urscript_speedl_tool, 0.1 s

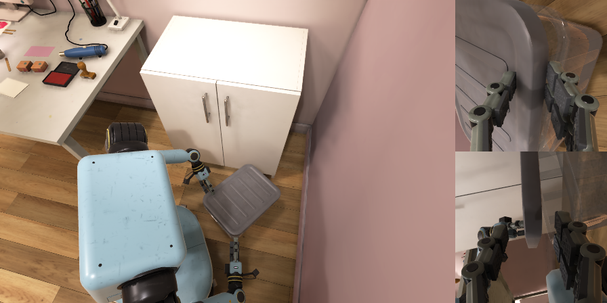R -7 1185 207, 1 14 99, -12 98 -14, 48. L -132 1198 459, 37 72 -59, -57 68 47, 30. Camera 1466, -3 86 51, 100 4 0

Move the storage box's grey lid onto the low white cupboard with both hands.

speedl(in_tool([-0.002, 0.000, 0.088, 0.00, 0.00, 0.00]), a=5) # right
rq_move(139) # right
speedl(in_tool([0.000, 0.000, 0.000, 0.00, 0.00, 0.00]), a=5) # left
rq_move(255) # left
